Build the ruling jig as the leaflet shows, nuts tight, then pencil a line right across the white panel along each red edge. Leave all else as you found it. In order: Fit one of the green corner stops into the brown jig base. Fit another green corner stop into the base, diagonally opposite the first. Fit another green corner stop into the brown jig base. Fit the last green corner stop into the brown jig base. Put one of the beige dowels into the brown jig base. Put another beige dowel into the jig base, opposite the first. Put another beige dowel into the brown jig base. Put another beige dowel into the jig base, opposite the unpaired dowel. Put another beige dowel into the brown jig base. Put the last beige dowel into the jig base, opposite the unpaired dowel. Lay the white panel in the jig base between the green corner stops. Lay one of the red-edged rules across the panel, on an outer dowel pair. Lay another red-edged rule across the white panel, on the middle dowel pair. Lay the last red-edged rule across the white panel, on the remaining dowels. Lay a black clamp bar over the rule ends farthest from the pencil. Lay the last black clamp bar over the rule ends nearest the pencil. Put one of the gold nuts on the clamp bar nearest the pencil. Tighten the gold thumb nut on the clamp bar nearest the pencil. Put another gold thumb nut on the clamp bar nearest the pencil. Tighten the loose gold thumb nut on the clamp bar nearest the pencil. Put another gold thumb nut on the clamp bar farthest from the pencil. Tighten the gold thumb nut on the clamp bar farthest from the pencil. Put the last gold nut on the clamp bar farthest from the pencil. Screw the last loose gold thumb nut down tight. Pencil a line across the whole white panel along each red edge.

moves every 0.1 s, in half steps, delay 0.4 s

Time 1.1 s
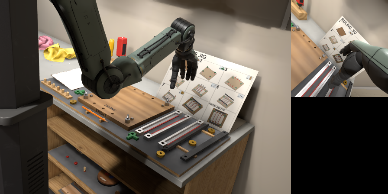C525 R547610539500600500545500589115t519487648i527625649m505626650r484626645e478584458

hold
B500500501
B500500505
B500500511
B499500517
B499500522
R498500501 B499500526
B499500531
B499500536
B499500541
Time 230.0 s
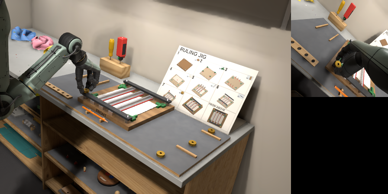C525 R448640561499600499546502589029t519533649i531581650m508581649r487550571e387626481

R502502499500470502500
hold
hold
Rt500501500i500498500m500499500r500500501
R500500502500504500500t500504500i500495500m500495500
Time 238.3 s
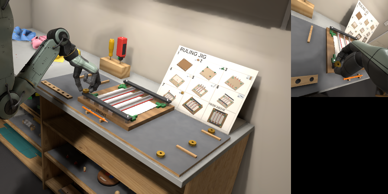C525 R448640562499600499593502537025t520535648i531579650m508579651r487551568e390626482

R500500498502432500500t500499500m500501499r500498506
R502502500500430500500r500497508
R502504500500428500500i500501500r500498508
R502504500500424502500t500499500r500500506
R500504498500416502500
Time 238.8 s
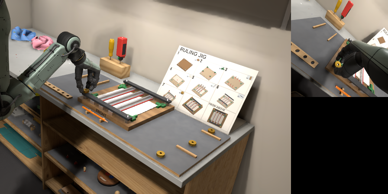C525 R448640562499600499551501586029t520533648i531580650m508581651r487551568e386626480

R502502499500434502500r500500502
R502502499500470502500
R500502500498494501500
R498500500
Rt500499500
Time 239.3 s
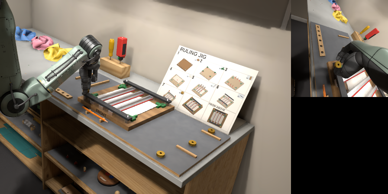C525 R448640562501600500481501598031t519532648i531581650m508582650r487549579e397626489

R500500500500502500500t500503500i500496500m500496500
R500502500500506500500i500495500m500495500
R500502500500510500500t500504500i500495500
R500500500500514500500t500503500i500497500m501500500
R499502498498526500500t500502499i500499499m500499499
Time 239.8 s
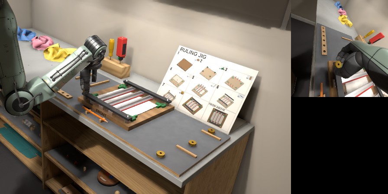C525 R448641562500600499475501597031t519531648i531581650m508581650r487548579e400626492

R498502500500540500500t501506499i499497499m500496499r500500498
R500500500500554500500t502509498i499495499m499493498r500500496
R500500500500568500500t502510498i499495499
R498500500500574498500r500500496
R499500498500570498500t501511497i499493498m500493497r500500497
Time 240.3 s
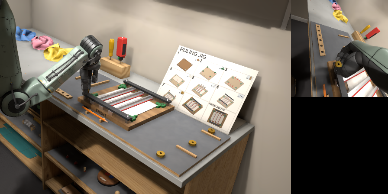C525 R448641562500600498492502600024t519535648i531577650m508579650r487548579e397626490

R500500498500568498500r500500497
R500500500500568498500r500501497
R498500500500568500500m500493498r500501497
R500500500500568500500
R500500500498568500500r500501497
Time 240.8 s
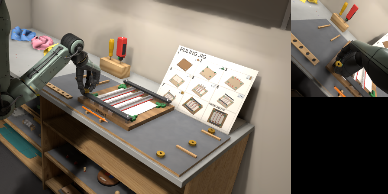C525 R448641562499600499553502585021t520537648i531576650m508577650r487548573e387626481

R498500500498570500500
R500500500500576500500
R500498500500568500500r499502499
R498498500498540500500
hold
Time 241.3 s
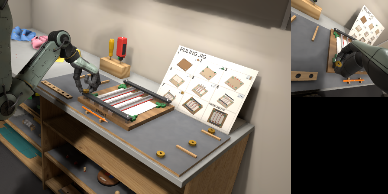C525 R448641562498600500594501535021t520536648i531576650m508577650r487550569e388626480

hold
R499498498500492502500t501509498i499494499
R499498498500484502500t501504499i499497499m500497499
R499498498500470500500t499500500i500500499m500501500
R499496498500454500500t499499500i500500499
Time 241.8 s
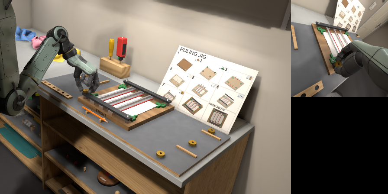C525 R448641562499600500600501496021t519536648i531576650m508577650r486552567e392626489

R500496498500440500500i500501500m500501500
R500496500502430500500t499499500m500501500
R500496500502428500500t500498500i500501500m500502500
R500496500502430500500t500498500m500502500
R500498500502430500500t500499500i500501500
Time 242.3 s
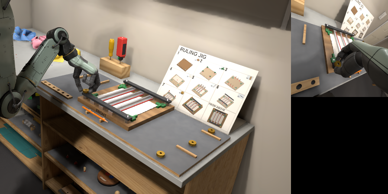C525 R448641562498600499597502523025t520535648i532579650m508579650r486552567e391626484

R500498500502430499500
R502498500502430499500
R502500500502430500500t500499500i500501500r500498505
R502502500500428502500r501497508
R502502500500422500500t500498500i499501500r501497508
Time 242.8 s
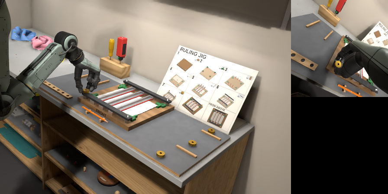C525 R448640562498600498562502578028t519533648i531580650m508581650r486552567e386626479

R502504500500414500500r500499506
R502502499500434502500r500500504
R502500499501470502500r500500503
hold
hold
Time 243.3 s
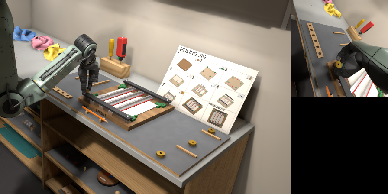C525 R448641562501600498496502600030t519532648i531581650m508581650r487549576e393626487

R500498502t500499501m500498500
R500498502498504501500t500502501i500496500m500495500
R500498500500506500500t500504500i500495500m500494499
R500500500500512500500t500506500i500495500m500498499
R500500500500518500500t500502500i500499500m500497499
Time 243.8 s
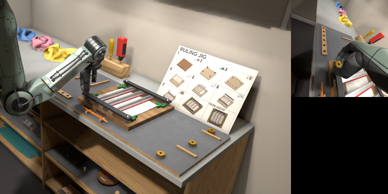C525 R448641561500600499475501597031t519531648i530581650m508581650r487549579e400626491

R500500498500532500500t501506498i500498499m500495498r500500498
R500500500500546500500t501508498i500497499m500494498r500500496
R498500500500560500500t501508498
R498500500500572498500t501509498i499496499m500494498r500500497
R498500500500574498500t502510497r500500497
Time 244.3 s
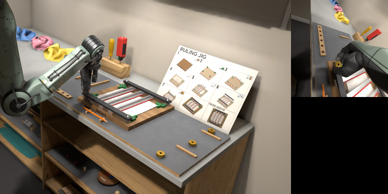C525 R448641562500600499487501599024t519534649i531577650m508578650r487549579e398626490

R498498500500570498500i499496498r500500497
R498498500500568498500m499493497r500501497
R498500500500568500500r500501497
R498498500500568500500i499495499r500501497
R500498500500568498500
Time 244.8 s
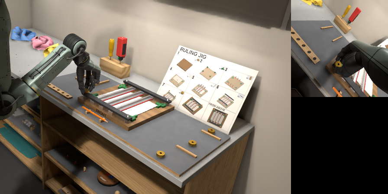C525 R448641562498600499546502589022t519536648i531577650m508577650r487549574e387626482

R500498500500568498500m500493498r500501497
R500498502500572500500
R500498502498576501500
R500498502498558500500
R498498500498526500500
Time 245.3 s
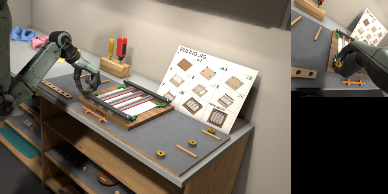C525 R448641562499600500590501543021t520536648i531577650m508577650r487550569e387626479

R498498500
R498498500500500502500
Rt501509498m500494498r500501500
R500498500500496500500t501504499i500498499m500497499
R498498500500490500500t500499500i500500499m500499500r500499500
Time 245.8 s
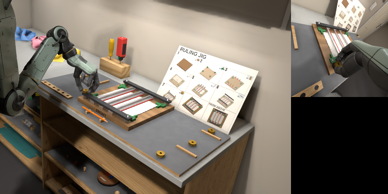C525 R448641562499600501600501497021t520536648i531577650m508577650r487551567e392626488

R498498500500476500500i500501500m500501500r500499500
R500496500500460500500t500499500
R500496500500446500500t500499500i500501500m500501499
R499496498500436500500t500498500i500501500m500501500
R499498498502430500500i500502500m500502500
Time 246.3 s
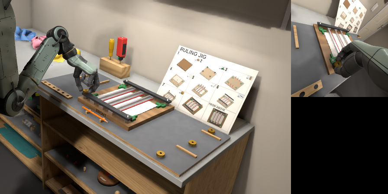C525 R448641562499600500600501502024t520535648i531578649m508577651r487551567e392626488

R500498500502430500500t500499500i500501500
R500500500502432500500
R502500500502434500500
R502500499500432500500t500499500m500501499r500499505
R500500498500430500500i500501500r500499506
